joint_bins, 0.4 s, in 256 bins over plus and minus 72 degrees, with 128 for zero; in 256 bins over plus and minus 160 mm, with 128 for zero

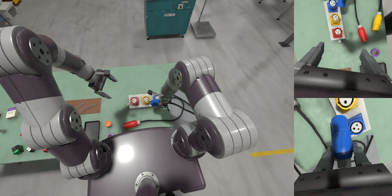R joints -6 -7 81 92 110 -3 5, 355 -169 171, 23 -3 -97, 92 -33 23, 48. L joints 5 23 2 120 38 43 28, 407 125 341, 1 -42 -91, -90 40 -19, 94. Torso joints 904. Camera 7 -11 910, 48 -8 -88, -16 -99 0

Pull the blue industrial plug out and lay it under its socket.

158 145 135 118 120 165 111 104 128 128 128 128 128 128 128 255 128
